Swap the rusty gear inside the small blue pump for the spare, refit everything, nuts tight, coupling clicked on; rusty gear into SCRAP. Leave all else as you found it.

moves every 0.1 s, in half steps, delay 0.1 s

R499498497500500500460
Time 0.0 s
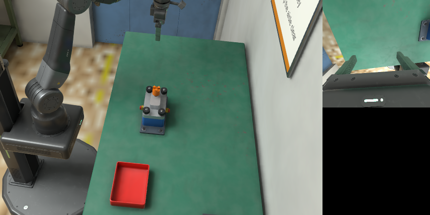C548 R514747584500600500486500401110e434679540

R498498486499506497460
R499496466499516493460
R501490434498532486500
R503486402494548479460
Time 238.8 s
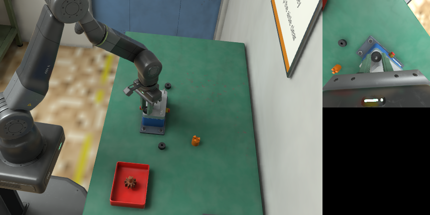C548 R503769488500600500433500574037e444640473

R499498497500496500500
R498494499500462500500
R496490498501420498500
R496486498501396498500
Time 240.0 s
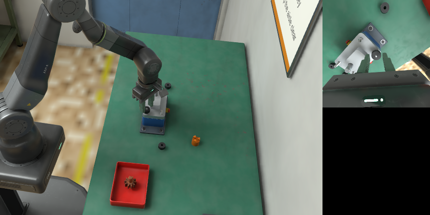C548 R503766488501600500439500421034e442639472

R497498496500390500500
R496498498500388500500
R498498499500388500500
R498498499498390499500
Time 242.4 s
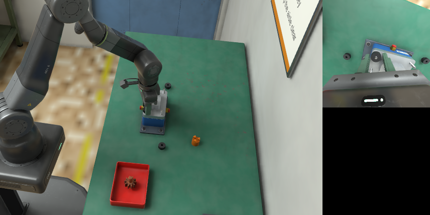C548 R503768488500600500472500596034e443640473

R498498499500500500466
hold
hold
hold
hold
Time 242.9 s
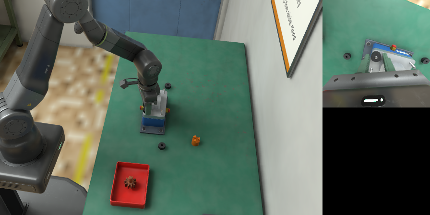C548 R503768488500600500472500596028e443640473

hold
R498498499500504500500
R498498499500538500500
R498498499500580500500
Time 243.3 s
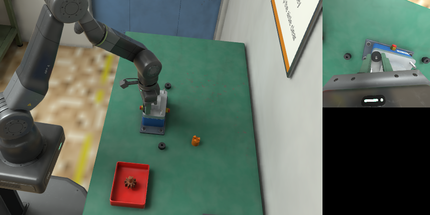C548 R503768488500600500476500597027e443640473

R498498499500604500500
R498498499500610500500
R498498499500610500500
R498498499501610498500
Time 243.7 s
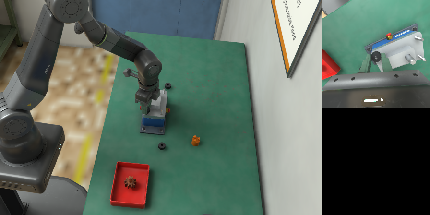C548 R503768488500600500551500586027e444640473

R498498499501610498500
R498498499500612500500
R498498499502612501500
R498498499501610498500
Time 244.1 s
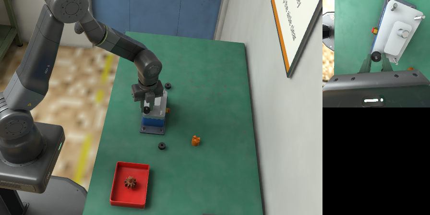C548 R503768488500600500598500520027e444640473

R498498499501610498500
R498498499500610500500
R498498499501610498500
R496498498501610498500
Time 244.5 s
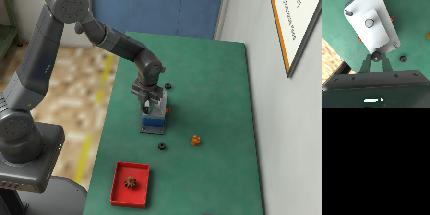C548 R503768488500600500581500442027e444640473

R496498498500610500500
R496498498500610500500
R496498498500612500500
R496498498500612500500
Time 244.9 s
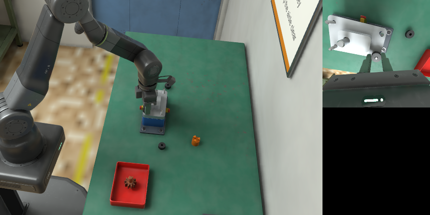C548 R503769488500600500511500401027e444640473

R496498498501610498500
R498498499501610498500
R498498499500610500500
R498498499502610501500
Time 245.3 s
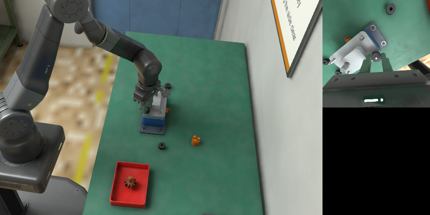C548 R503769488500600500434500425026e444640473

R498498499501612498500
R498498499501612498500
R498498499501610498500
R498498499501610498500
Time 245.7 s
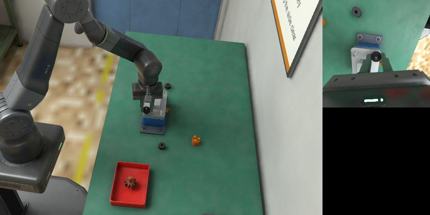C548 R503769488500600500400500498026e444640473

R498498499501610498500
R498498499501608498500
R498498499501574498500
hold
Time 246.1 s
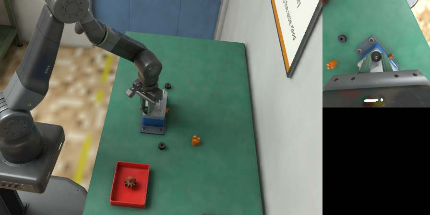C548 R503769488500600500429500570026e444640473

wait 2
R498498499501500498510
R498498499501500498508
hold
R498498499500500500500
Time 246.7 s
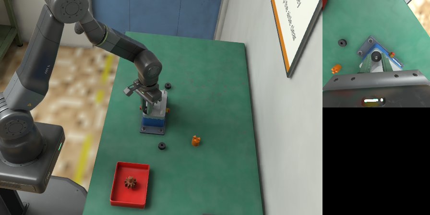C548 R503769488500600500432500574032e444640473

hold
hold
R496496498500484500500
R496492498500440500500
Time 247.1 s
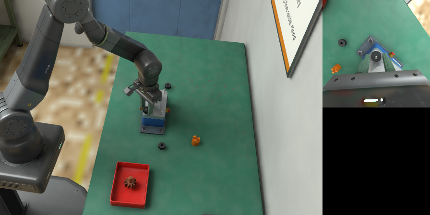C548 R503769488500600500431500573034e444640473

R498488499500404500500
R499486497500392500500
R499488497500390500500
R498494499500390500500
